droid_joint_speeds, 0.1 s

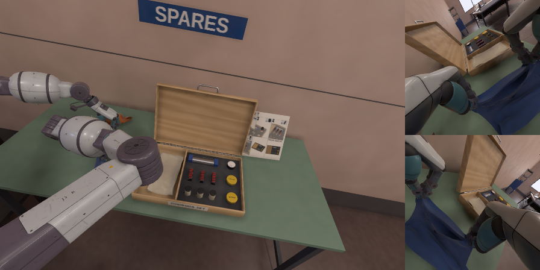R joints 118 11 -104 108 62 -104 137, 627 111 145, 1 0 -100, 78 -63 0, 0, tips 20 47 153, 30 59 154, 8 58 153. L joints 113 55 -98 92 106 -46 -29, 783 242 141, -1 0 -100, -54 84 0, 0, tips 21 -52 153, 30 -63 155, 5 -58 153. Torso joints 456. Base. Camera 296 -562 928, 67 31 -67, 52 -84 13

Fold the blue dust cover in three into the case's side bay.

[0.43, -0.05, -0.06, -0.01, 0.55, 0.07, 0.07, 1.00, 0.000, 0.000, 0.000, 0.000, 0.000, 0.000, 0.000, 0.000, 0.000, 0.18, 0.02, 0.10, 0.05, 0.04, -0.23, 0.12, 1.00, 0.000, 0.000, 0.000, 0.000, 0.000, 0.000, 0.000, 0.000, 0.000, 0.001, 0.000, 0.000, 0.00]
